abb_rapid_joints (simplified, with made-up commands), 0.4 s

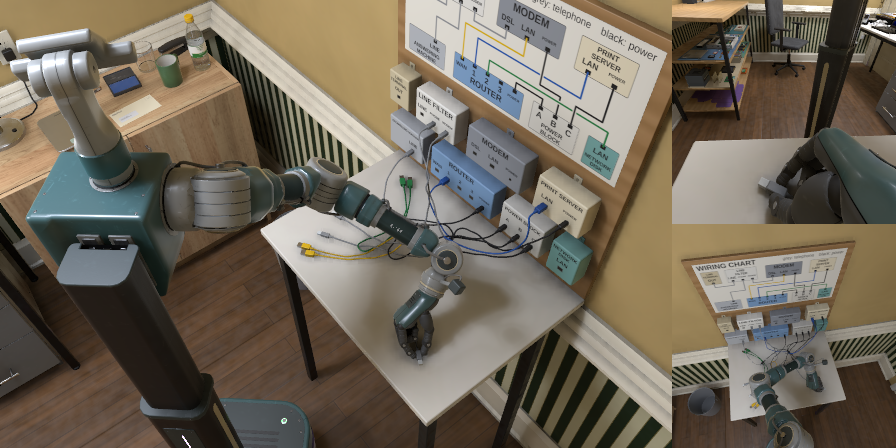R joints 51 20 120 79 -102 -85 158, 41 -520 14, -52 -18 -83, -33 94 0, 1, tips 15 36 123, 16 59 124, 6 44 70, -10 40 62, -21 40 56. Torso joints 863. Base. Camera -626 -485 1248, 64 11 -76, 8 -99 -8
MoveAbsJ [50.8,19.7,120.2,79.2,-102.2,-84.7,157.9], v10, fine, tool0;
g_MoveTo 0.8;
Set_thumb [15.2,35.8,123.4];
Set_index [15.8,59.4,124.5];
Set_middle [6.3,43.8,70.0];
Set_ring [-9.7,40.0,62.4];
Set_little [-20.9,39.5,56.3];
Set_torso [863.3];
Set_base [0.0,0.0,0.0];

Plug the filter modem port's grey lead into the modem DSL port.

MoveAbsJ [50.8,19.6,120.2,79.2,-102.1,-84.6,157.9], v10, fine, tool0;
g_MoveTo 0.0;
Set_thumb [16.4,43.8,121.4];
Set_index [17.0,51.4,121.7];
Set_middle [6.3,43.9,65.9];
Set_ring [-9.7,40.1,58.2];
Set_little [-20.7,40.1,53.3];
Set_base [-0.1,0.2,0.0];
